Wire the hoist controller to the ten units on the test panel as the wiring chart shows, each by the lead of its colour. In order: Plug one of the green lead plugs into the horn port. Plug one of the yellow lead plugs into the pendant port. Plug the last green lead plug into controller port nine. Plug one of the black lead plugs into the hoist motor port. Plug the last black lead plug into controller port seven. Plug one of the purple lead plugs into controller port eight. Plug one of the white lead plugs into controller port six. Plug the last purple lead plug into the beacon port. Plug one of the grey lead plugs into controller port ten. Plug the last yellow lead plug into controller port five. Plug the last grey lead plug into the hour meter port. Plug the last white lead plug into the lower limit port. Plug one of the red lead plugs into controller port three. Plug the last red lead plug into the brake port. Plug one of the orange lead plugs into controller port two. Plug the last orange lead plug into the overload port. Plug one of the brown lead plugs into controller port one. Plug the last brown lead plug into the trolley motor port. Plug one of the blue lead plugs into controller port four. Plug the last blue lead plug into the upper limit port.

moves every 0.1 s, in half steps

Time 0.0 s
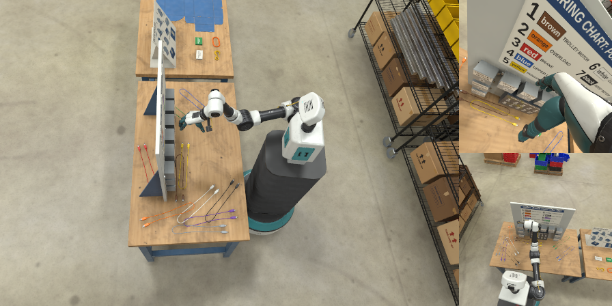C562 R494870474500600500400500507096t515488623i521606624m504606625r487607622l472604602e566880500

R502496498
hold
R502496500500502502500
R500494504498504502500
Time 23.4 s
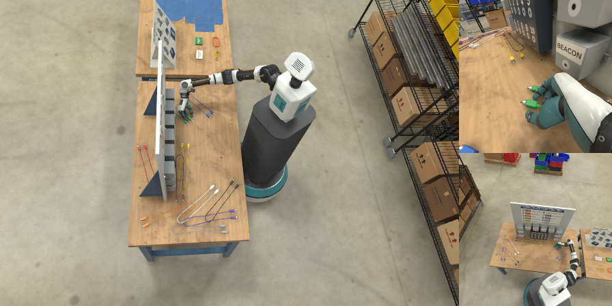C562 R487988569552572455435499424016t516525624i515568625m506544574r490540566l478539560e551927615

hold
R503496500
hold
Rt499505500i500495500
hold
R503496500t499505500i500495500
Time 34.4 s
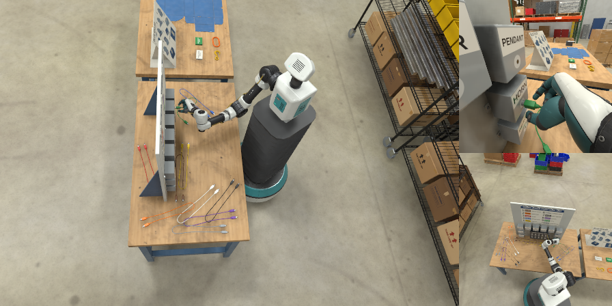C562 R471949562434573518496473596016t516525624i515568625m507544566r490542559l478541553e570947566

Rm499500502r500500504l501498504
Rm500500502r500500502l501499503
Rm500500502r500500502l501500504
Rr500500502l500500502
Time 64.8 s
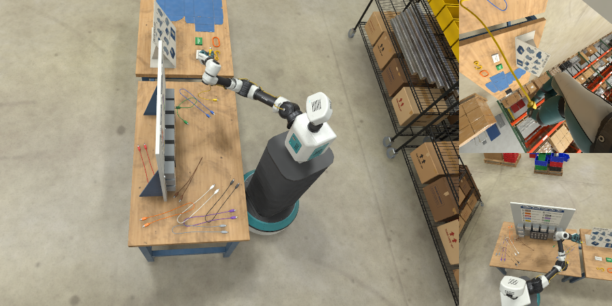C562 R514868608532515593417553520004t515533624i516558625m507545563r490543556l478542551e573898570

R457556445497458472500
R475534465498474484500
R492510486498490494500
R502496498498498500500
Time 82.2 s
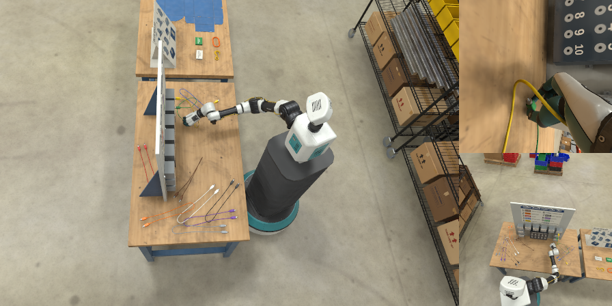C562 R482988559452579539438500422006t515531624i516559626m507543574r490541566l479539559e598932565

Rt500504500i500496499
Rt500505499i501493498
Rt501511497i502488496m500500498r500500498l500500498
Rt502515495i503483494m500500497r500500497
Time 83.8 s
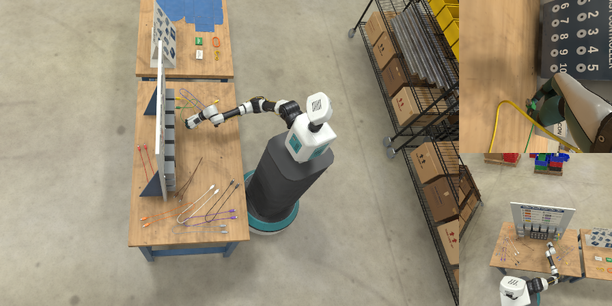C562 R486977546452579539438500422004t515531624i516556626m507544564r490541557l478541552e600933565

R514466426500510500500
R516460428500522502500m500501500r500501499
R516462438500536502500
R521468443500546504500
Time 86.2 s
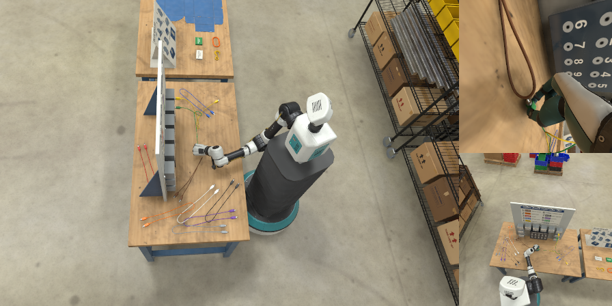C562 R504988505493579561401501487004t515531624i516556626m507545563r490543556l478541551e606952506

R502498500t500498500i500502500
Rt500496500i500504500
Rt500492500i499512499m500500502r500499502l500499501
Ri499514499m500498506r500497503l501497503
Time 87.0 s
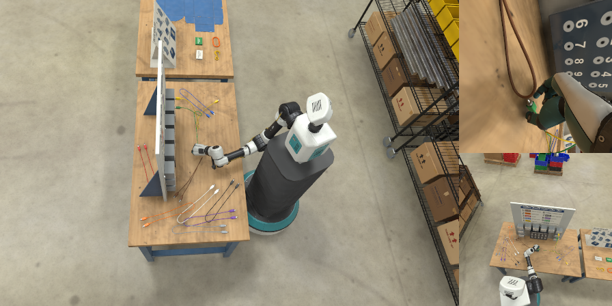C562 R504988506493579561401501487018t515525624i515571625m506543572r490540562l478539556e606952506

hold
Ri500498500m500500501r500500502l501500502
Rr500500502
R504482498m500500501r500500502l500500502
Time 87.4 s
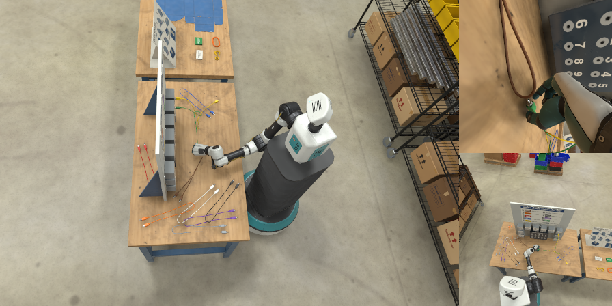C562 R504988506493579561401501487016t515525624i515569626m506543574r490540565l479539558e606952506

R504456494r500500502
R504434492498500500500
R502424492494500500500
R498442500484500500500
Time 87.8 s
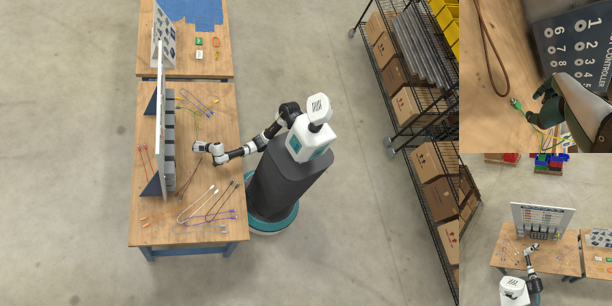C562 R505975504492581558401500487016t515525624i515569626m506543574r490540566l478539559e605952505

R488474512466498499500
R484498520454496497500
R485506522452496495500
R486506518452496495500
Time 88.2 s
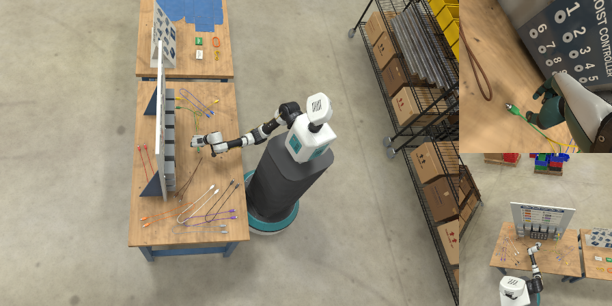C562 R502976507493594534401498485016t515525624i515569626m506543574r490540566l478539559e602951517

R488504514452494495500
R492502514452494493500
R494498514452496493500
R496498516452498491500
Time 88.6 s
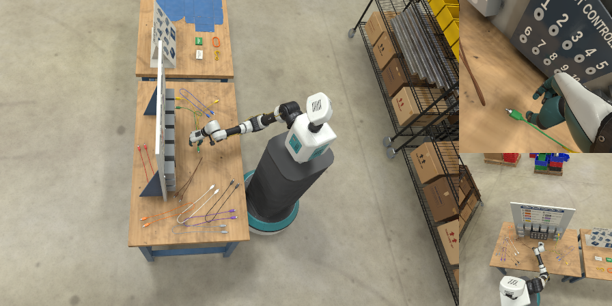C562 R499977509497600501402497483016t515525624i515569626m506543574r490540566l478539559e599947538

R498498516452498491500
R502498516452498489500
R506498516452498489500
R508498518454500489500
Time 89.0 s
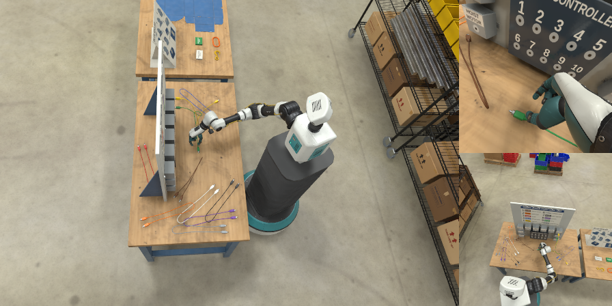C562 R500977511505594467402498482016t515525624i515569626m506543574r490540566l478539559e598938557

R512502520456502491500
R514508520458504491500
R516512520464506493500
R516516518470508495500
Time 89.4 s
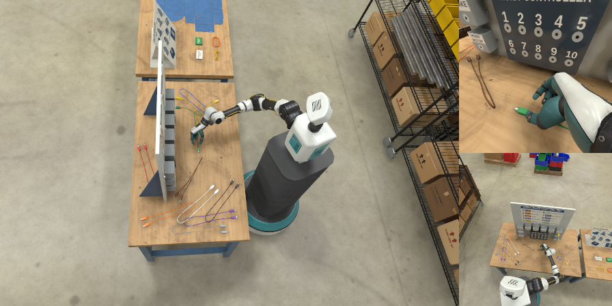C562 R503979514509579439401500485016t515525624i515569626m506543574r490540566l478539559e600930569

R516518516476508495500
R512514512484506496500
hold
R502500500
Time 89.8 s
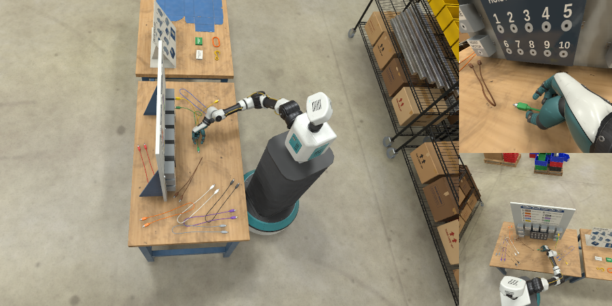C562 R505981516508572431401500489016t515525624i515569626m506543574r490540566l478539559e601927572

R502498496
hold
R502500494500498500500
R502506488500496500500
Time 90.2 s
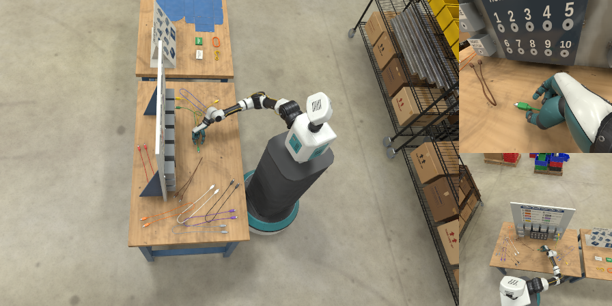C562 R505982516509572431401500488016t515525624i515569626m506543574r490540566l478539559e601928571

R502512482498496500500
R501516478
R503518478500498500500
R501514478
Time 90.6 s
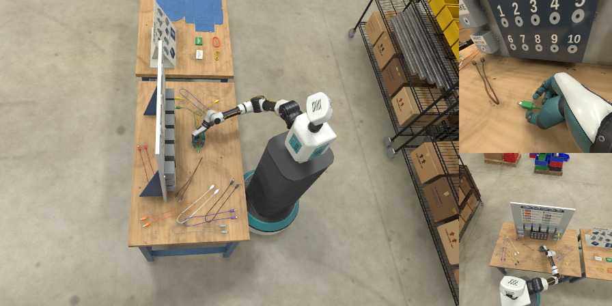C562 R505986511510571431401500486016t515525624i515569626m506543574r490540566l478539559e601932567

R502512482
R502510486
R502504490
hold
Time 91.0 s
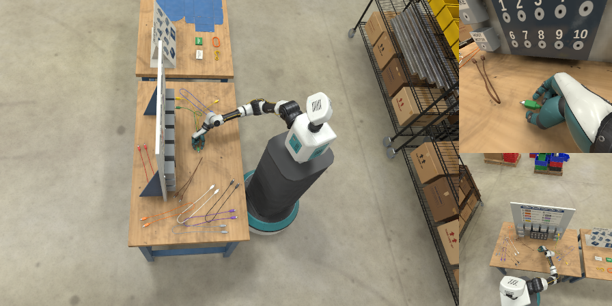C562 R505988509510572431401500486016t515525624i515569626m506543574r490540566l478539559e601935563

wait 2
Rt500505500i500494500
R502498498
Rt500505500i500493500
Rt500504500i500493500
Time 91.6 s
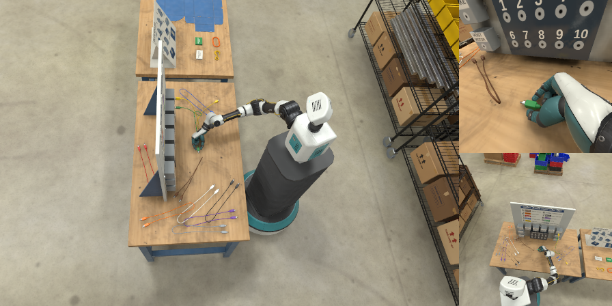C562 R505988509510572431401500486009t515530624i515563626m506543574r490540566l478539559e601935563

Rt500504500i501493500
Rt500504500i501493500
Rt500503499i501495498
Rt500508497i501491496m500500498r500500498l501500499
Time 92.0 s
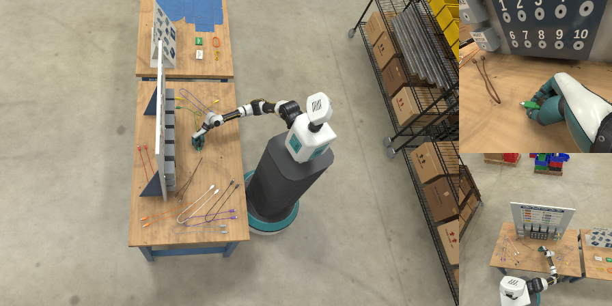C562 R505988509510572431401500486005t516531625i516558627m506543574r490540566l478539559e601935563

Rt501511496i502489495m500500497r500500497l501500497
Rt500508498i501494498m500500497r500500497
Rt500507498m500500497r500500497l501500497
Rm500500497r500500497
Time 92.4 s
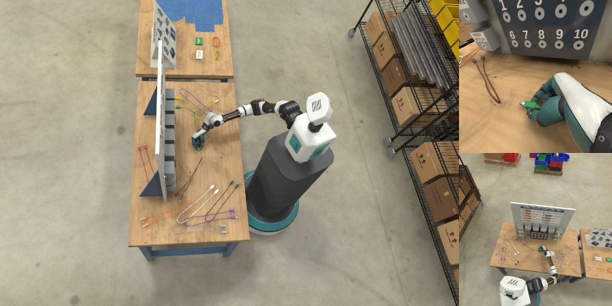C562 R505988509510572431401500486004t516532624i516558626m506544570r490540562l479539556e601935563

Rm500500497r500500497l500500498
hold
Rm500500497r500501498l500501499
hold
hold
Rm500500499r499501499l500501499
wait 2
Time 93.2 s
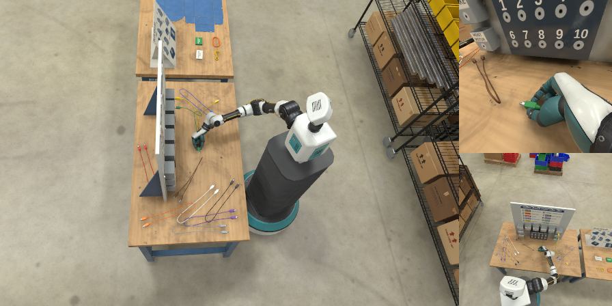C562 R505988509510572431401500486004t515532624i516558626m506544566r490541559l478541553e601935563

R502468500
R500442500500502500500
R492438498500510496500
R484452496500520492500
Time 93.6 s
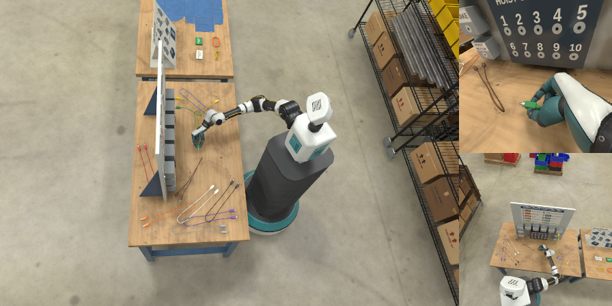C562 R504980509509571431401501489004t515532624i516558626m506544566r490541558l478541553e601932567

R478466497500528488500
R474476497500534486500
R474482499500538486500t502507498i501493498m500500499r500501499
R476486499500542488500
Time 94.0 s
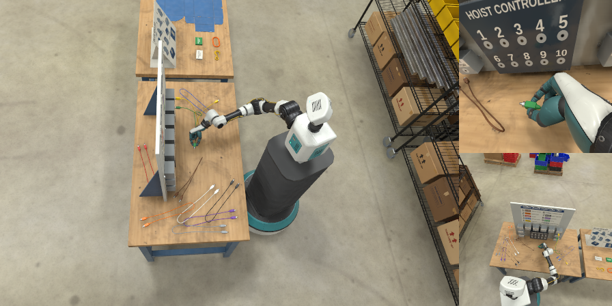C562 R498974509497571430402512515004t516532624i516558626m506544565r490542558l478541553e601934564

R478488501500546488500l500500499
R480490502498550488500t501508498i501492497
R482490502498552490500t501509498i502490497m500501499r500501499l500501499
R484490502498552492500t501511497i502489496m500501498
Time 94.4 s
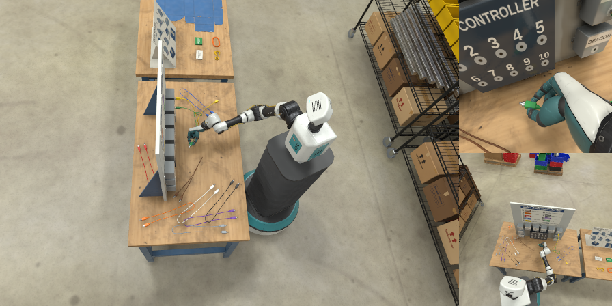C562 R493973510478571433415520549004t516532624i516557626m506545565r490543557l478541552e602941556

R488490504498554494500t501512497i502488496r500501499l500501499
R490490504498554494500t501514496i502487495
R494490504498554496500i502486495r500500499
R496490504498554496500
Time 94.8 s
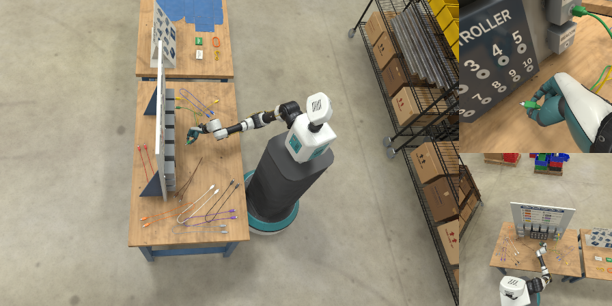C562 R490971512457571444440524577004t516533624i517557626m506545563r490543556l478542551e602947544

R500490506498554498500
R502490506498552498500t502514496
R504490504498552500500
R504490502498550502500
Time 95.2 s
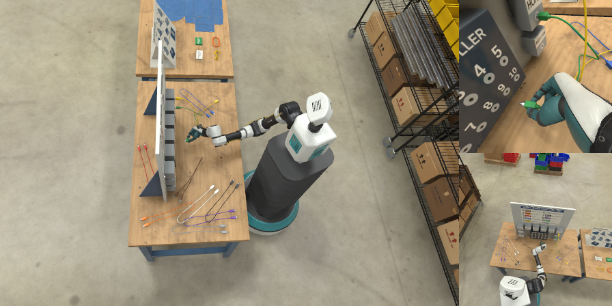C562 R489969514441570460469526592004t516533624i516558626m506545563r490543556l478542551e601950531

R494496500500546502500
R478502497500536500500
R462506493500520500500
R454508491t502509497i501490496m500500499
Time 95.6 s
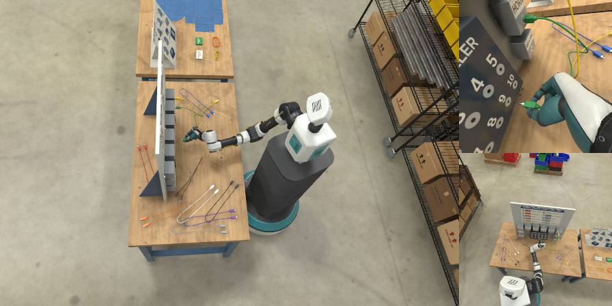C562 R484970514432570476493526596004t516533624i516558626m506545563r490543556l478542551e595948519

R470504495t501505499i500494498
Rt501506498i501493498m500500501r500500501
Ri501494498l501499501
Rm500499502
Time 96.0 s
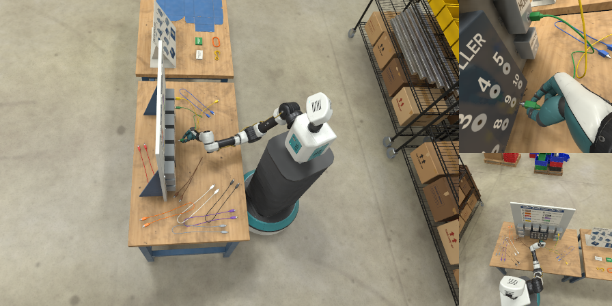C562 R480971514432570476493526596005t516532624i516558626m506545564r490543557l478541552e592947517

Ri501493498
Rt501506499
R498496498500502500500
R494496496500504498500
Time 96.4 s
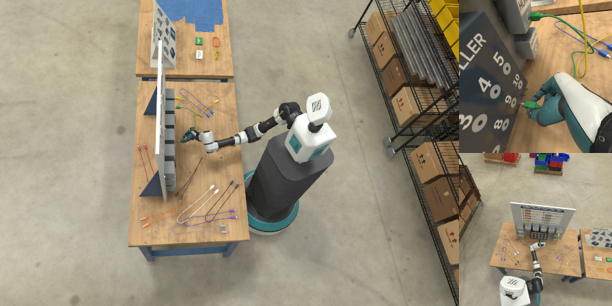C562 R480971514432570477493526596004t516532624i516558626m506544565r490543557l478541552e591946517

R490496494500504498500
R490496494500504498500
R492496496500504498500
R494494498
